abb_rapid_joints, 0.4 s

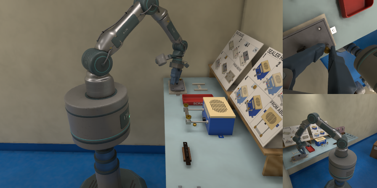R joints -51 47 94 -4 54 -97, 374 397 72, -13 -24 -96, -49 -83 27, 16. Torso joints 205. Base. Camera 527 -956 644, -24 87 -43, 97 25 -5
MoveAbsJ [-50.5,46.7,94.5,-3.5,54.2,-96.8], vmax, fine, tool0;
g_MoveTo 16.0;
Set_torso [205.1];
Set_base [0.0,0.0,0.0];

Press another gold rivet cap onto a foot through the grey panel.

MoveAbsJ [-50.4,46.7,94.6,-3.6,54.1,-96.8], vmax, fine, tool0;
g_MoveTo 10.3;
Set_base [0.0,-0.2,0.0];
